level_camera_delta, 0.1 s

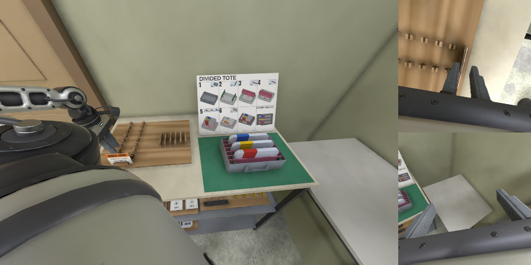R 470 -58 -52, 54 50 68, 84 -39 -38, 110. L -326 387 333, 18 98 -2, 10 -3 -99, 20. Base. Head 42 43. Camera 501, 0 68 73, 100 0 0

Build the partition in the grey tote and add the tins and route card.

R500500500 L501507501 B500500500 E499500
